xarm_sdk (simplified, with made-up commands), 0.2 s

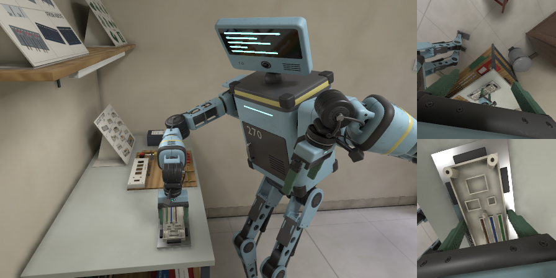R 504 -35 26, 0 0 -100, 91 -41 0, 85. L 341 401 363, 5 -25 -97, 98 18 0, 110. Base. Camera 881 819 715, -49 -79 -35, -85 52 2
right.set_servo_cartesian([503.9, -34.6, 26.1, 180.0, -0.1, 65.6])
right.set_gripper_position(659)
left.set_servo_cartesian([340.8, 401.1, 362.6, -179.9, 14.5, 100.7])
left.set_gripper_position(850)
base.move(0.0, 0.0, 0.0)

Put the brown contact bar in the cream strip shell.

right.set_servo_cartesian([504.0, -35.0, 36.6, 180.2, 0.0, 65.6])
right.set_gripper_position(729)
base.move(0.0, 0.1, 0.0)
